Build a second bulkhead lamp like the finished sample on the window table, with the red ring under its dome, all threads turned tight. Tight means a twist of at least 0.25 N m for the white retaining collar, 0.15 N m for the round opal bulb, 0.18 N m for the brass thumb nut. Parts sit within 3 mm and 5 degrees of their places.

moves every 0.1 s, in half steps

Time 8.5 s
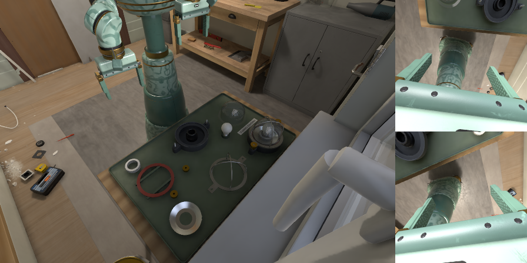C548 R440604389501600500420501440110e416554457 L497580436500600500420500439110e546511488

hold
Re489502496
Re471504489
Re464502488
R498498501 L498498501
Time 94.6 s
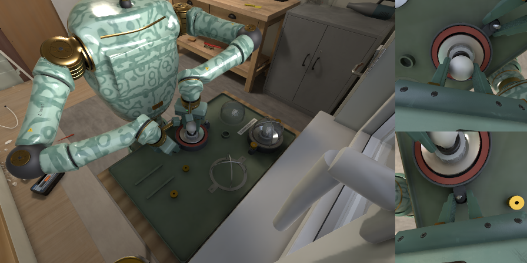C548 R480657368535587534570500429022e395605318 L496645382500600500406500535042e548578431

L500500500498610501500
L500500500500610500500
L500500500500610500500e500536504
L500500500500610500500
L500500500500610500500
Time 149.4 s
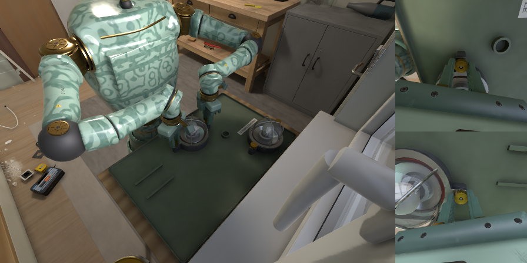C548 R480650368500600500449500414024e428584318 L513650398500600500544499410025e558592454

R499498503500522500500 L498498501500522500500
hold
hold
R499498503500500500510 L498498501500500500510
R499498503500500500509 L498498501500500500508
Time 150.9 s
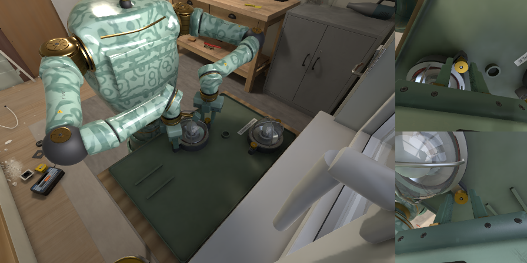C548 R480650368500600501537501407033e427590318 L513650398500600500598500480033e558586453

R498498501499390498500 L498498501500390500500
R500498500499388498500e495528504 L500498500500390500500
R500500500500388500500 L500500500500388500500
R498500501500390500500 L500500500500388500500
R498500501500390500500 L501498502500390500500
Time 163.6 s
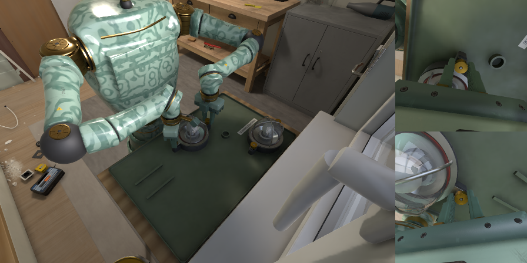C548 R480650368500600500495500400025e427586318 L513650397501600499581499442025e558589454

R498498501500522500500e500500500 L495500502501520502500
R498498501500526500500 L495500502500526500500
R498498501500524500500 L495500504500524500500
R498498501500518500500 L495500504501518502500
R498498501500514500500 L495498502501512502500
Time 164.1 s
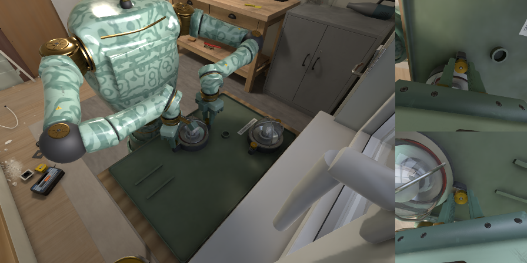C548 R480650368500600501477500403024e427586318 L513650397501600499568499427024e558591454

R500498500500510500500 L495500502503508501500
R500498500499508498500 L495500502501506502500
R500498500499506498500 L495500502500504500500
hold
hold
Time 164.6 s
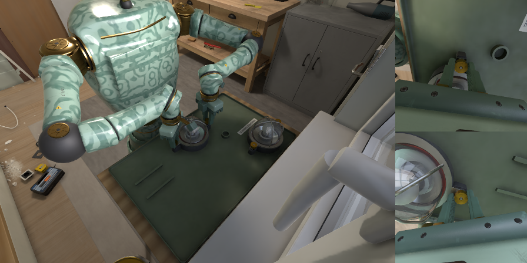C548 R480650368500600500472500404025e427585318 L513650397501600499565499424024e558591454

L495500502501510502500
L495500502501520502500
L495498504500524500500
L495498504500524500500
L496498502501520502500
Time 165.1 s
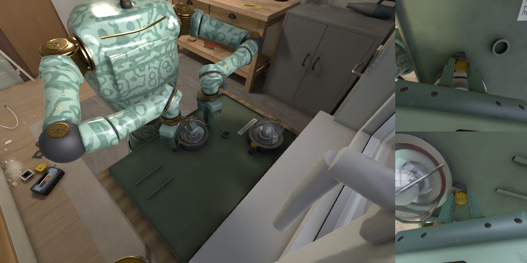C548 R480650368500600500472501404025e427585318 L513650397501600499550499414025e558592454

L496500502501514502500
L497500503500510500500
L497500503500508500500
hold
hold
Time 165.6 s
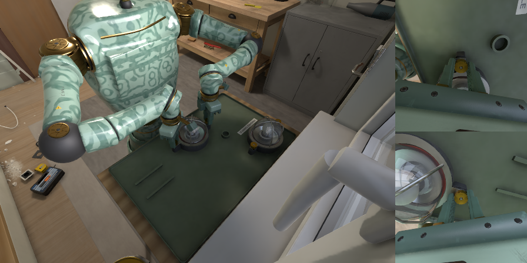C548 R480650368500600500472501404025e427585318 L513650397500600499545499410025e558592455

L497498503502500499510
L497498503502500499508
hold
L498500501
L498500501500496500500
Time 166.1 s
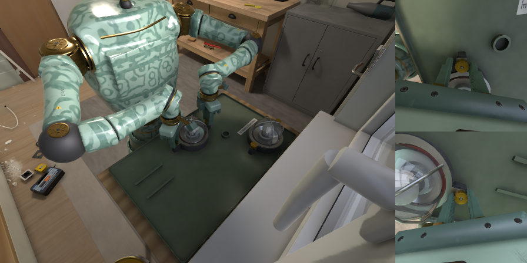C548 R480650368500600500472501404025e427585318 L513650398501600500545499411033e558592454

L500500500500480500500
L500500500500458500500
L498500501500430500500
L498498501500414500500
L500498500498424501500
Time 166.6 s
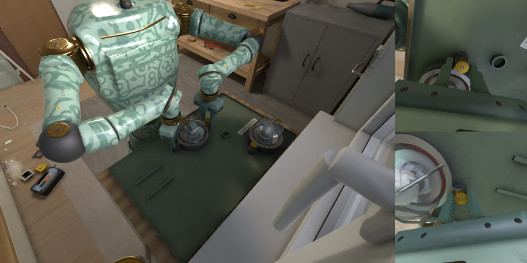C548 R480650368500600500472500404025e427585318 L513650398501600500586499448033e558589453

L500500500500444500500
L500500500500470500500
hold
hold
L498498501500500500500
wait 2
L501500502500500500480
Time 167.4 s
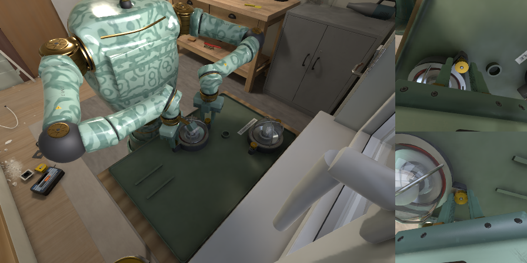C548 R480650368500600500472500404025e427585318 L513650398500600500594499466033e558588453

hold
hold
hold
L498498501500502500500
L498498501500510500500
L497498499500520500500
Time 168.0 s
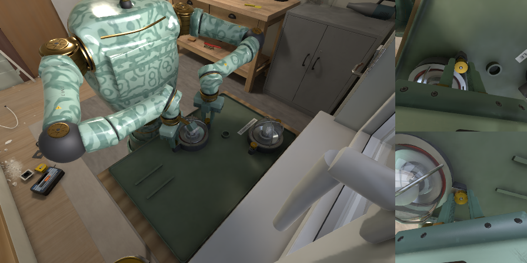C548 R480650368500600500472500404025e427585318 L513650398501600500592499462024e558588453

L497498499500526500500
L498500501500526500500
L498500501500520500500
L498498501500514500500
L498498501500510500500
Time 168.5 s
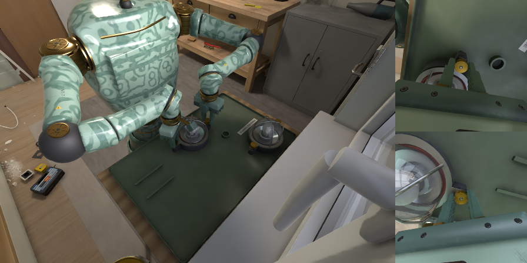C548 R480650368500600500472500404025e427585318 L513650397501600500584499446025e558589453

L498498501500508500500
hold
hold
R498498501500500500512 L498500501500502500511
hold
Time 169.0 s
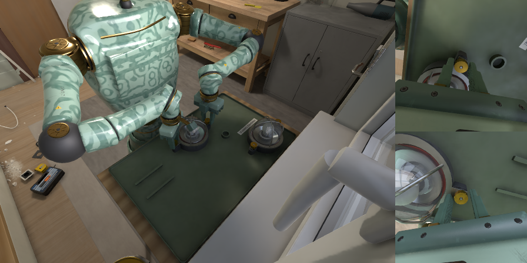C548 R480650368500600500472500404037e427585318 L513650397501600500583499444036e558589453

hold
L500498500
R500496500 L500496500
R500484500 L501484502
R497466499 L502466504
R488440492 L515442515
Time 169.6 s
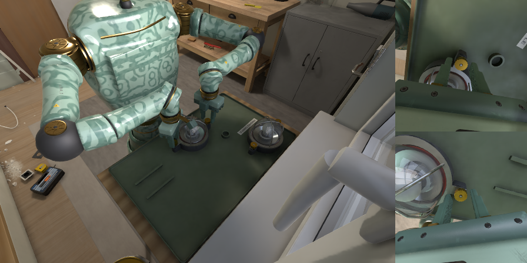C548 R479646368500600500472500404037e427582317 L513646398501600499583499444036e559586454

R478418479 L528424529
R463416466e448444486 L538418540
R454428457e429458484 L541424543
R461448463 L533444534
R474468477 L520466520
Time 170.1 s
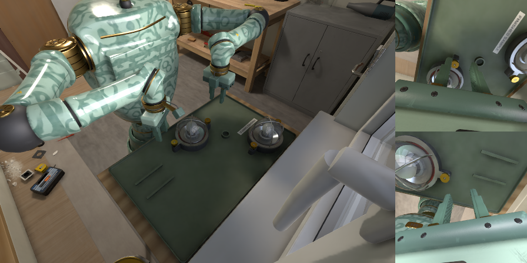C548 R470627359501600500472501404037e413569314 L522627407501600499583499444036e562573467

R489484490 L510484509
R497496497
hold
hold
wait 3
R501500502
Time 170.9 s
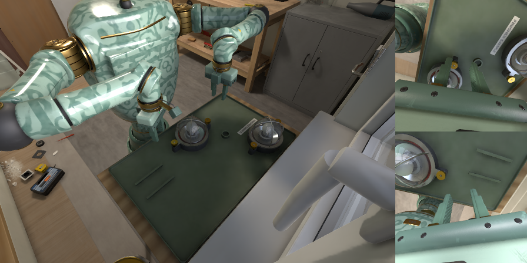C548 R469625357500600500472500404037e411568313 L523625408501600500583499444036e562571469

hold
hold
hold
hold
hold
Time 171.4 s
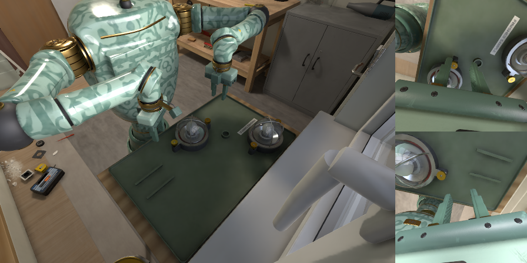C548 R469625357500600500472500404037e411568313 L523625408501600500583499444036e562571469

hold
hold
hold
hold
hold
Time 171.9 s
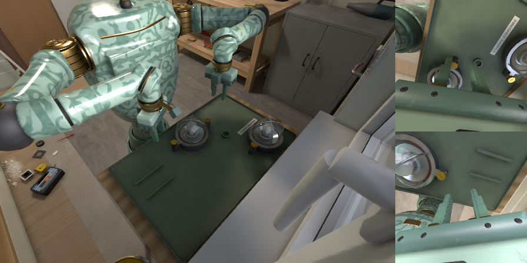C548 R469625357500600500472500404037e411568313 L523625408501600500583499444036e562571469

done
